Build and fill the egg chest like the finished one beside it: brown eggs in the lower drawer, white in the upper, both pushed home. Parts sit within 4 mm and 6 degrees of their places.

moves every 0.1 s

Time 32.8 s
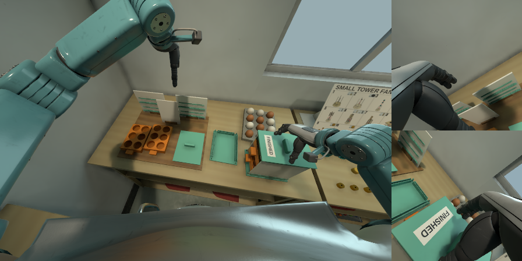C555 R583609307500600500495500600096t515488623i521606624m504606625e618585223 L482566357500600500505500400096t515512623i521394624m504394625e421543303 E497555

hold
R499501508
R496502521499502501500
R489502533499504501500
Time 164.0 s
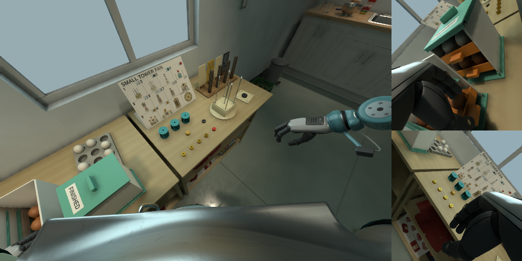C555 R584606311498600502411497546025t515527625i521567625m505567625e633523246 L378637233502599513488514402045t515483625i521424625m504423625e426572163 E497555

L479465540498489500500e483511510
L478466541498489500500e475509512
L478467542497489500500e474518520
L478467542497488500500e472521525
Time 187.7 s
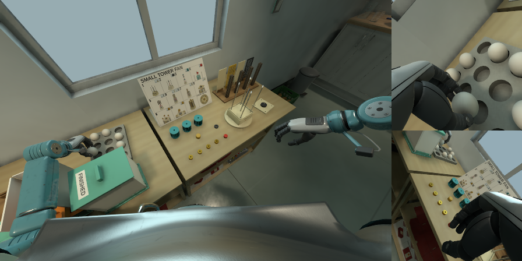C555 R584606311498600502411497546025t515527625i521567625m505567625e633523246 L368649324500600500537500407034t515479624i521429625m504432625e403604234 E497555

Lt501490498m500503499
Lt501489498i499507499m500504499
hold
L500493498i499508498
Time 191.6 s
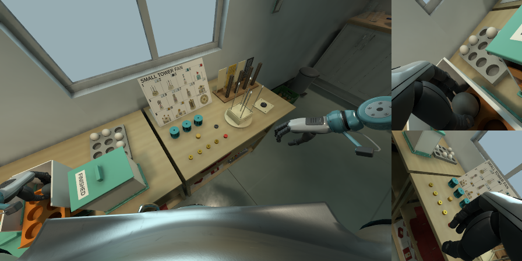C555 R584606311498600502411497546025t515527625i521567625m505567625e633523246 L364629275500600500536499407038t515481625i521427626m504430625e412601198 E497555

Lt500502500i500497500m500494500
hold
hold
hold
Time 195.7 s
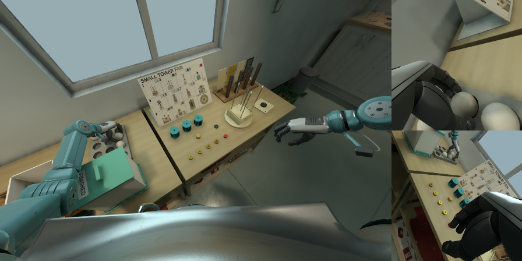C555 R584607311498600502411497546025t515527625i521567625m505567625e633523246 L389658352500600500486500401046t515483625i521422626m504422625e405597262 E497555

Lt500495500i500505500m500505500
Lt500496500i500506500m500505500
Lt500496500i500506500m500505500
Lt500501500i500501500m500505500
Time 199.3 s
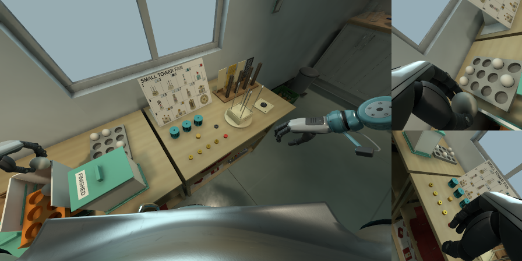C555 R584606311497600502411497546025t515527625i521567625m505567625e633523246 L362608290500600501501501400034t515479624i521429626m504430625e391593212 E497555

L480511455499496500500
L481518456499495500500
L484524462499495500500
L489527474
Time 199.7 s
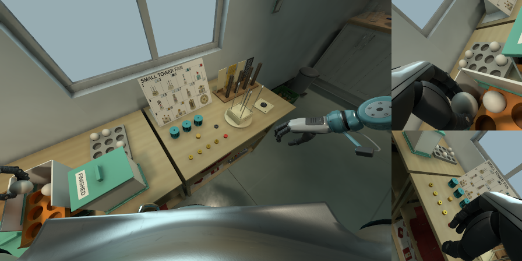C555 R584606311498600502411497546025t515527625i521567625m505567625e633523246 L354615272500600500508500400034t515479624i521429626m504430625e399595201 E497555

L493527485500498500500
L497525493500498500500
L499522498
L500513500e506505503
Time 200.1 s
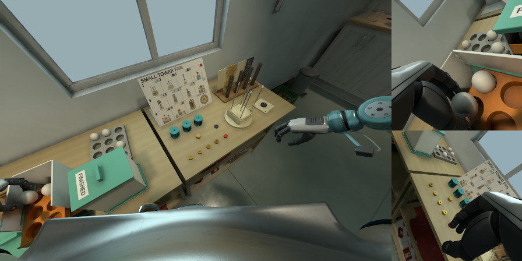C555 R584606311498600502411497546025t515527625i521567625m505567625e633523246 L352626268500600500510500401034t515479624i521429626m504430625e403597199 E497555

hold
hold
hold
L500503501
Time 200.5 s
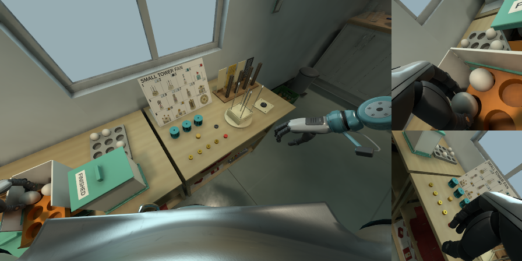C555 R584606311498600502411497546025t515527625i521567625m505567625e633523246 L352627268500600500510500401034t515479624i521429626m504430625e404598200 E497555

L500506501
L500506500
L501504500t500491499i500506499m500502499
Lt500497500i500502500m500501500
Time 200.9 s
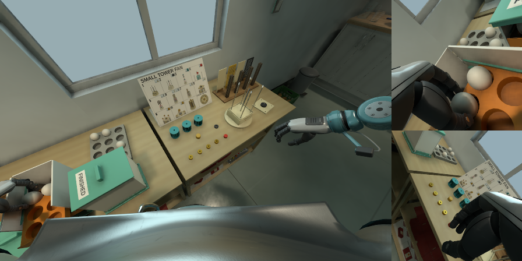C555 R584606311498600502411497546025t515527625i521567625m505567625e633523246 L353629268500600500510500401035t515479625i521428626m504430625e405598200 E497555

Lt500501500i500499500m500499500
Lt500501500i500499500
Lt500502500i500498500m500498500
Lt500502500i500498500m500497500
Lt500504500i500496500m500496500
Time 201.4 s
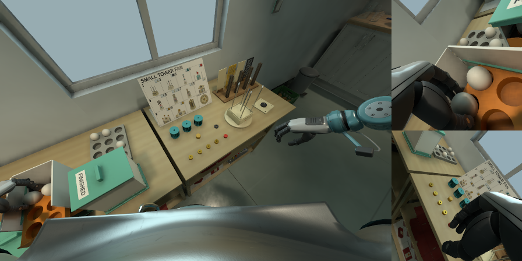C555 R584606311498600502411497546025t515527625i521567625m505567625e633523246 L353629268500600500510500401039t515481625i521426626m504428625e405598200 E497555

Lt500502500i500497500m500496500
Lm500497500
hold
hold
Li500501500
Lt500499500
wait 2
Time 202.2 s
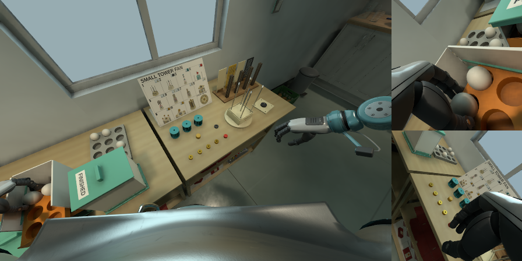C555 R584606311498600502411497546025t515527625i521567625m505567625e633523246 L353629268500600500510500401044t515483625i521424626m504424625e405598200 E497555

L500488500
L500476500
L500473504500499499500
L501476511501497498500
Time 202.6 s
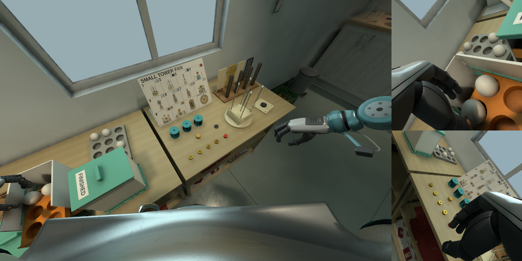C555 R584606311498600502411497546025t515527625i521567625m505567625e633523246 L353622269500600500511500401044t515483625i521424626m504424625e402597200 E497555

L504480526502495496500
L507483539502494495500
L509488549502494495500
L510494554502494495500
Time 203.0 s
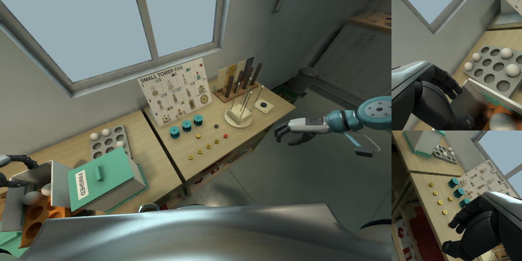C555 R584606311498600502411497546025t515527625i521567625m505567625e633523246 L356614287508600503520501402044t515483625i521424626m504424625e396596209 E497555

L510500555503494494500
L510503555503494495500e496505539
L509508555503494495500
L508514555503494495500
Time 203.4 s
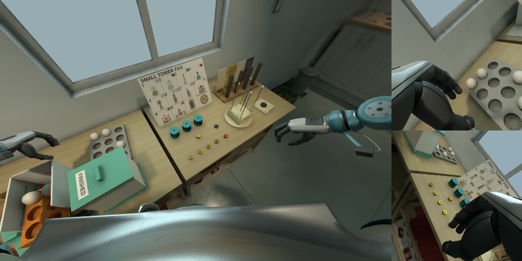C555 R584606311498600502411497546025t515527625i521567625m505567625e633523246 L360615307514599507528503404044t515483625i521424626m504424625e393597226 E497555

L507520553504494496500
L506524551504493496500t500502500i500498500m500498500
L506526550504493496500t500504500i500496500m500496500
L506528549504493496500
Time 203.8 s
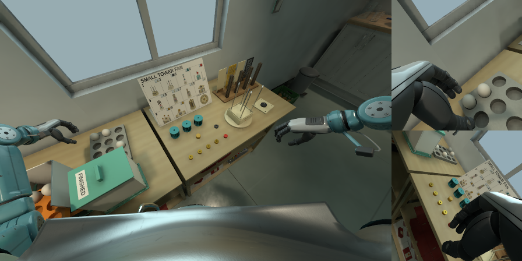C555 R584606311498600502411497546025t515527625i521567625m505567625e633523246 L363626332521597514538505408049t515485625i521421626m504421626e396598241 E497555

L506530548504493496500
L506532546504493496500
L506536543504492496500
L506539538504491496500
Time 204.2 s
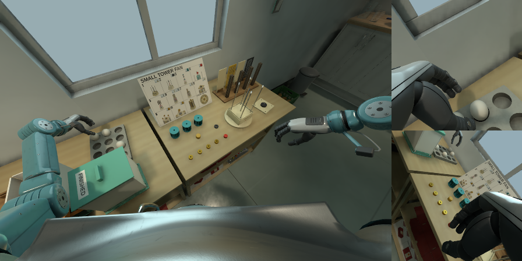C555 R584606311498600502411497546025t515527625i521567625m505567625e633523246 L366639352525594521548506413051t515486625i521420626m504420626e401597257 E497555

L505536527504492497500
L504530515503494499500
L502518505
L500507501501499500500
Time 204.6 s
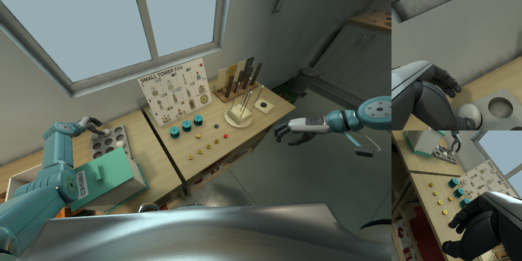C555 R584606311498600502411497546025t515527625i521567625m505567625e633523246 L367649358526593526554508417051t515486625i521420626m504420626e405594265 E497555

hold
hold
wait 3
L501501499
hold
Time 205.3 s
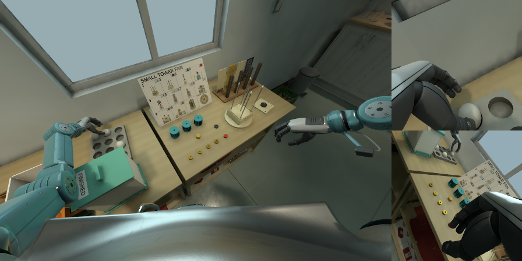C555 R584606311498600502411497546025t515527625i521567625m505567625e633523246 L367650358526593526555508417051t515486625i521420626m504420626e405595265 E497555

hold
hold
L500509500
L501517499
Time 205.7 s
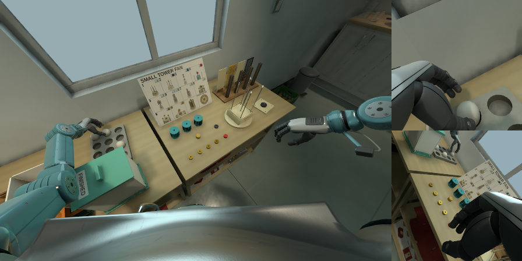C555 R584606311498600502411497546025t515527625i521567625m505567625e633523246 L367652358526593526555508417051t515486625i521420626m504420626e405594265 E497555

L501521499
L500519500
L500511500
L500504500499499500500
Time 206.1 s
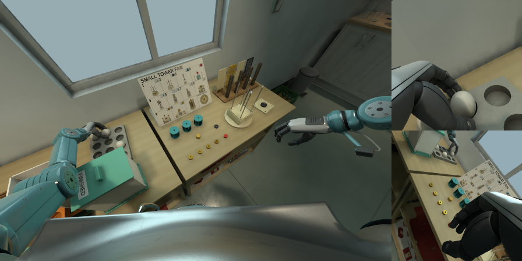C555 R584606311498600502411497546025t515527625i521567625m505567625e633523246 L368659357526593526555508417051t515486625i521420626m504420626e405593268 E497555

L500500500
L500499500500500500500t501496500i500503500m500503500
Lt501494500i500505500m500505500
Lt500494500i500506500m500505500
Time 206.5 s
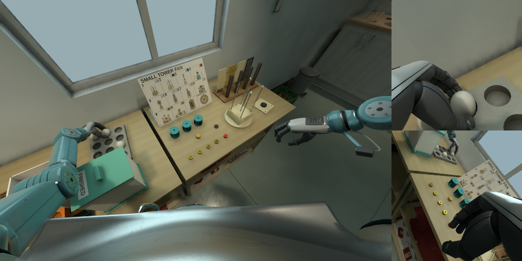C555 R584606311498600502411497546025t515527625i521567625m505567625e633523246 L368658357526593526555508417044t515482625i521424626m504423626e405593268 E497555

Lt500495500i500506500m500505500
Lt500495500i500507500m500505500
Lt500500499i500502500m500505500
Lm500505500
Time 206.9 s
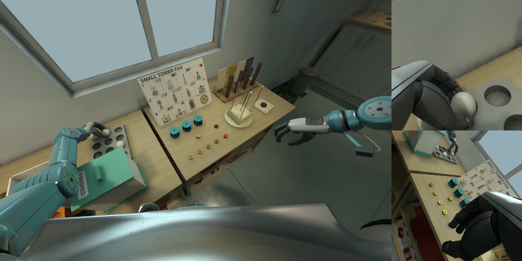C555 R584606311498600502411497546025t515527625i521567625m505567625e633523246 L368658357526593526555508417038t515481625i521427626m504429626e405593268 E497555

Lm500506499
Lt500495500i500505499m500500499
Lt501490499i500508498m500500499
L500499500t501489499
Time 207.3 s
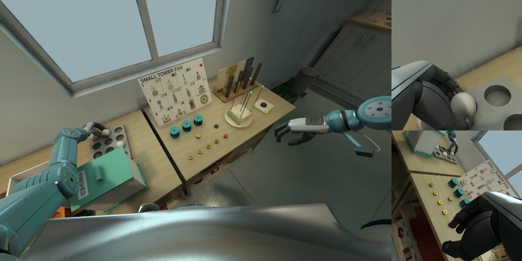C555 R584606311498600502411497546025t515527625i521567625m505567625e633523246 L368658357526593526555508417036t515481624i522429625m504430625e405593268 E497555

L500491501i499506499m500502500
L500483501t501491499
L500479500
L500481499m500502499
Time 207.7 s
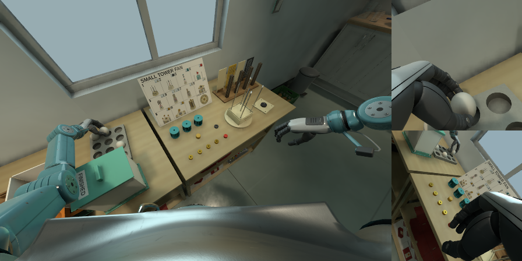C555 R584606311498600502411497546025t515527625i521567625m505567625e633523246 L368652358526593526555508417036t515480625i521429626m504430625e405594265 E497555

L500488500t500491498i500507498
Lt501489498i500508498m500503499
Lt501488498i500509498
hold
hold
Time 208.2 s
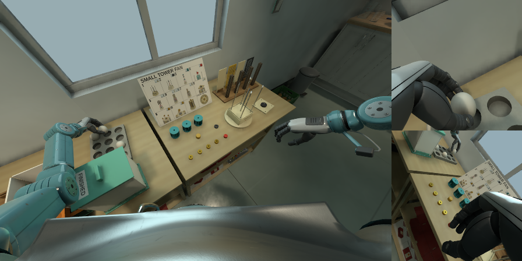C555 R584606311498600502411497546025t515527625i521567625m505567625e633523246 L368650357526593526555508417035t515480624i522429625m504430625e405595264 E497555

hold
hold
L499499501
hold
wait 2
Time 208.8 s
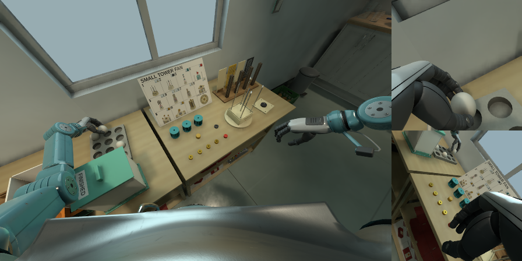C555 R584606311498600502411497546025t515527625i521567625m505567625e633523246 L367649358526593526555508417035t515480624i522429625m504430625e405595265 E497555

L498488496500501500500
L496475491500502500500
L492465480500502500500
L490463470499502499500e492508474
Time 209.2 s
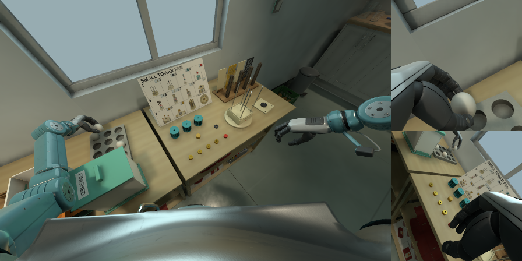C555 R584606311498600502411497546025t515527625i521567625m505567625e633523246 L366641353526593525553508416035t515480624i522429625m504430625e403597259 E497555

L492464462499500499500
L495468457499498499500
L499472453500495500500
L503474451500493500500
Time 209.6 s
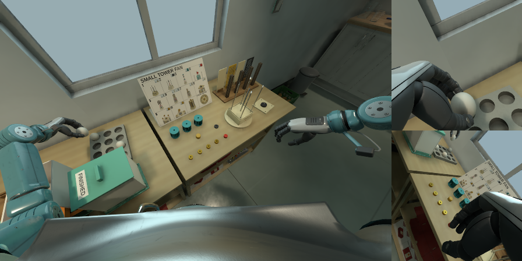C555 R584606311498600502411497546025t515527625i521567625m505567625e633523246 L363627336526593526556507417035t515480624i522429625m504430625e402601244 E497555

L507477450500492500500
L508478450500491500500
L509480450500490500500e518510465
L509481450500490500500e520508467
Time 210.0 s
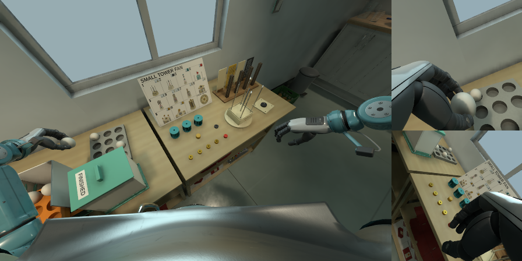C555 R584606311498600502411497546025t515527625i521567625m505567625e633523246 L366617315521593529566508426035t515480624i522429625m504430625e407606228 E497555

L509483449500489499500
L508484448499489499500
L506487447499489499500
L504490447499489500500e519497462
